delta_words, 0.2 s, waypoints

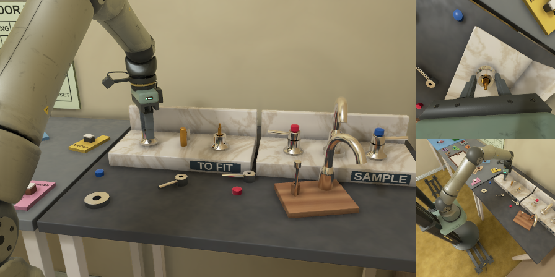R -172 385 969, 0 100 0, -37 0 93, 42. Base. Camera 460, -1 39 92, 100 3 0

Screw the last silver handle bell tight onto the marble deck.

R right 0 ccw 27 B500500500
